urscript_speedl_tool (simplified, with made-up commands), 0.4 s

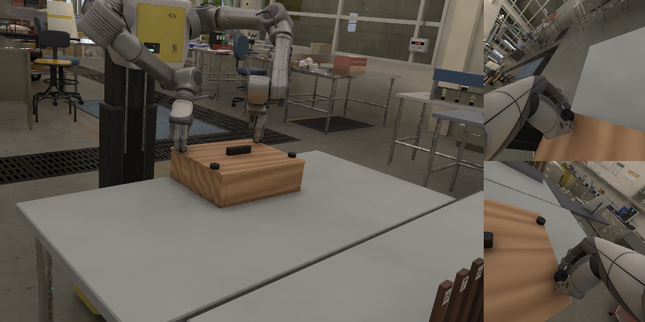R -154 402 1392, 0 100 -2, -10 -2 -99, 22, tips 15 31 135, 26 70 136, 6 68 136, -11 45 65. L 100 402 1595, 0 100 3, -10 3 -99, 22, tips 15 -30 134, 26 -68 136, 6 -68 135, -11 -45 65. Base. Camera 529, 3 30 95, 99 -10 0

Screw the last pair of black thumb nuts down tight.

right: speedl(in_tool([0.000, 0.000, 0.000, 0.00, 0.00, 0.00]), a=5)
right: rq_move(208)
right: set_thumb([0.000, -0.010, 0.002])
right: set_index([0.000, 0.004, 0.002])
right: set_middle([-0.002, 0.003, 0.002])
right: set_ring([0.000, 0.000, 0.000])
left: speedl(in_tool([-0.001, 0.001, -0.003, 0.01, -0.01, 0.01]), a=5)
left: rq_move(208)
left: set_thumb([0.000, 0.010, 0.002])
left: set_index([0.000, -0.006, 0.002])
left: set_middle([0.000, 0.000, 0.000])
left: set_ring([0.000, 0.000, 0.000])
set_base([0.000, 0.000, 0.000])
